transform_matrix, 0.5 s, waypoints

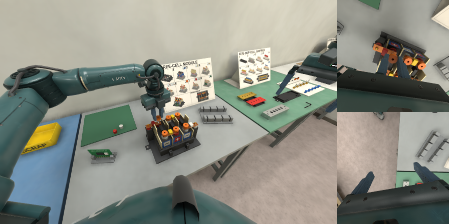R 451 -387 297, -1 -1 -100, 71 70 -1, 110. L 478 93 149, 0 -1 -100, 64 -77 1, 23. Base. Camera 113 8 499, 75 8 -66, 10 -99 0
right matrix: -0.700 0.714 -0.006 0.451 0.714 0.700 -0.007 -0.387 0.000 -0.009 -1.000 0.297; gripper: 0.110
left matrix: 0.771 0.637 -0.002 0.478 0.637 -0.771 -0.014 0.093 -0.011 0.009 -1.000 0.149; gripper: 0.023
base: 0.000 0.000 0.000

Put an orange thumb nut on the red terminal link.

right matrix: -0.700 0.714 -0.006 0.451 0.714 0.700 -0.006 -0.387 0.000 -0.009 -1.000 0.297
left matrix: 0.771 0.637 -0.003 0.478 0.637 -0.771 -0.006 0.094 -0.006 0.002 -1.000 0.135; gripper: 0.000
